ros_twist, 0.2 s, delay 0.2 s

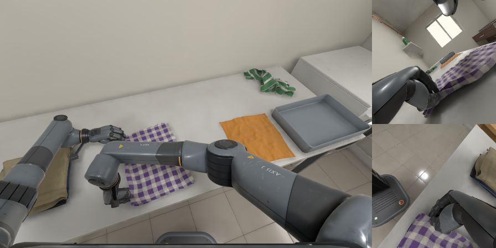R 294 218 841, 16 -50 -85, -26 81 -53, 0, tips 16 46 121, 24 58 124, 6 57 124, -13 54 121. L 545 311 841, 18 -54 -82, -26 78 -57, 0, tips 17 -44 121, 24 -58 124, 6 -57 124, -13 -53 121. Base. Head 0 52. Camera 126 0 1503, 62 0 -78, 0 -100 0

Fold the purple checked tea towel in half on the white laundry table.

right_twist: {linear: {x: 0.024, y: -0.067, z: 0.044}, angular: {x: -0.04, y: -0.04, z: 0.00}}
right_gripper: {position: 0.000}
right_thumb: {thumb_x: 0.000, thumb_y: 0.000, thumb_z: 0.000}
right_index: {index_x: 0.000, index_y: 0.000, index_z: 0.000}
right_middle: {middle_x: 0.000, middle_y: 0.000, middle_z: 0.000}
right_ring: {ring_x: 0.000, ring_y: 0.000, ring_z: 0.000}
left_twist: {linear: {x: 0.020, y: -0.071, z: 0.044}, angular: {x: -0.09, y: -0.04, z: 0.00}}
left_gripper: {position: 0.000}
left_thumb: {thumb_x: 0.000, thumb_y: 0.000, thumb_z: 0.000}
left_index: {index_x: 0.000, index_y: 0.000, index_z: 0.000}
left_middle: {middle_x: 0.000, middle_y: 0.000, middle_z: 0.000}
left_ring: {ring_x: 0.000, ring_y: 0.000, ring_z: 0.000}
cmd_vel: {linear: {x: 0.000, y: 0.000}, angular: {z: 0.00}}
head: {pan: 0.00, tilt: 0.00}
